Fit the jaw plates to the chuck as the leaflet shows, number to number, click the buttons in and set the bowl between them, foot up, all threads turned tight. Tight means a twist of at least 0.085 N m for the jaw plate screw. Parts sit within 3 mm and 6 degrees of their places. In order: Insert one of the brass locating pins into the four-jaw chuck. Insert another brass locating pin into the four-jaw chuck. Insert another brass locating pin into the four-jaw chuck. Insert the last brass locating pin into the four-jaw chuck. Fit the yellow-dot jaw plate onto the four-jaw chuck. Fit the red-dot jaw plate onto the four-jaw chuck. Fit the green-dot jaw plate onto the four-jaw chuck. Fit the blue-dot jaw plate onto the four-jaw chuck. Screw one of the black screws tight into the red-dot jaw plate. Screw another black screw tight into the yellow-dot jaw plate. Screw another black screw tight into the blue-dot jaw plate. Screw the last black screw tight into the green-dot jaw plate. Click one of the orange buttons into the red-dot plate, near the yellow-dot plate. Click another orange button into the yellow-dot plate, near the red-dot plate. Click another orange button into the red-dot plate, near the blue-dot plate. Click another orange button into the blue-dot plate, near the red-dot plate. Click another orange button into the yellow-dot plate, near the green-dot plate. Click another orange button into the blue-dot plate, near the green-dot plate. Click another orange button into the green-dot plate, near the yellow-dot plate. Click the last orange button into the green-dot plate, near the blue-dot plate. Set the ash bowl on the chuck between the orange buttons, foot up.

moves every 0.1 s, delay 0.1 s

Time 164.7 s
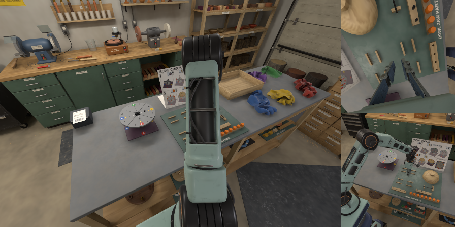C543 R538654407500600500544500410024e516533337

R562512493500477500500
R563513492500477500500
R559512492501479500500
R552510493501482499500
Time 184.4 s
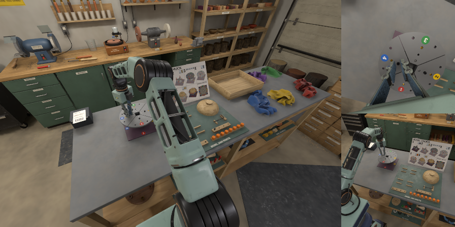C543 R433648407500600500538500592018e485549342

R500500500500442499500
R500500500500442500500
R500500500500442500500
R500500500500442500500e512507507
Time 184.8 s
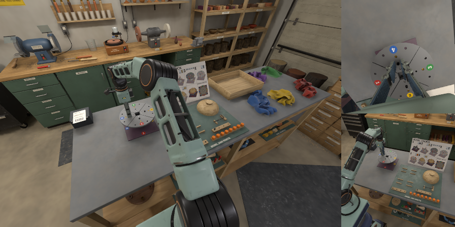C543 R433648407500600500454500589018e489551345

R500500500500444500500
R501500500500454500500
R500500500500467500500
R499501500500482500500
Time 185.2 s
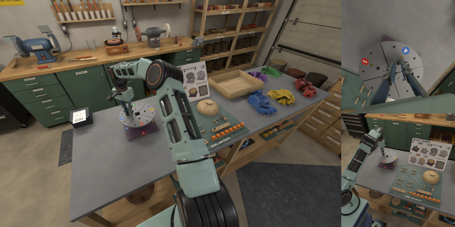C543 R433648407500600500404500529018e493553347

R500501500500494500482
hold
R500500500
hold
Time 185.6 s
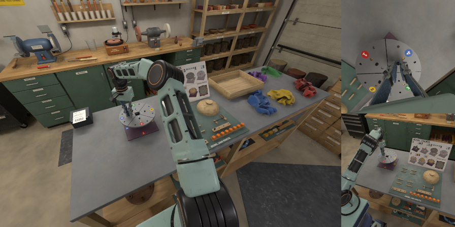C543 R433648407500600500401500513008e494554348

hold
hold
R500500500500502500500
R500500500500512500500
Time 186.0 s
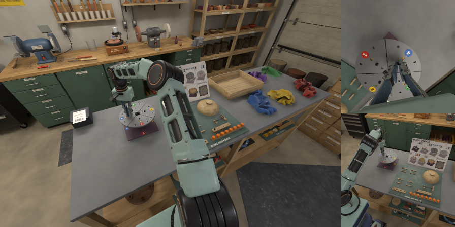C543 R433648407500600500401500513008e493554348

R500500500500525500500
R500500500500540500500
R500500500500551500500
R500500500500557500500
